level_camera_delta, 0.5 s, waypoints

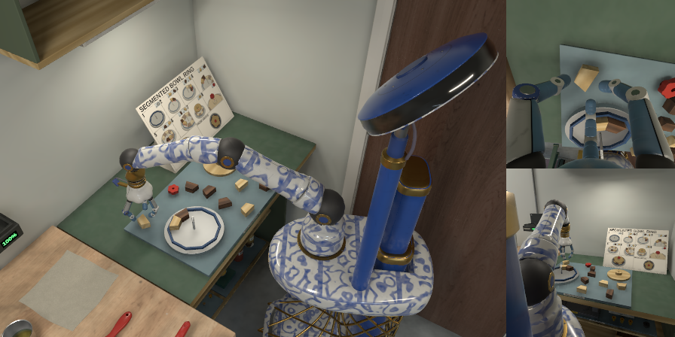R -385 1308 1104, 0 100 0, 79 0 61, 42, tips 0 -42 146, 19 12 146, -20 12 146. Base. Camera 1380, 0 70 71, 100 1 0

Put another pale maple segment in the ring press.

R499534501500501500500t500500500i500499500m500500499 B500500500
